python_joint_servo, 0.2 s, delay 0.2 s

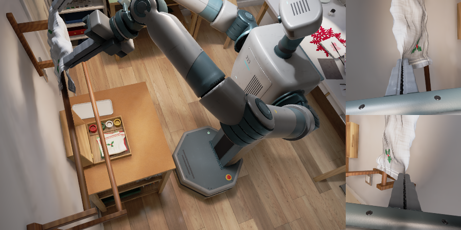R joints 109 34 -58 78 69 -96 -53, 779 -265 884, 73 10 -68, 69 -1 73, 2. L joints 126 8 -91 70 -101 75 -27, 780 -48 884, 78 -12 -61, -61 1 -79, 2. Torso joints 933. Base. Camera 738 435 1448, -26 -40 -88, -93 34 13
right.servo_j([1.904, 0.596, -1.014, 1.362, 1.200, -1.672, -0.932])
right.gripper.move(0.002)
left.servo_j([2.205, 0.141, -1.595, 1.229, -1.759, 1.314, -0.480])
left.gripper.move(0.002)
torso.move(0.933)
base.move(0.000, 0.000, 0.000)

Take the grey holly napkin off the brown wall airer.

right.servo_j([1.940, 0.604, -0.994, 1.480, 1.226, -1.748, -0.831])
right.gripper.move(0.000)
left.servo_j([2.260, 0.186, -1.552, 1.272, -1.658, 1.419, -0.489])
left.gripper.move(0.000)
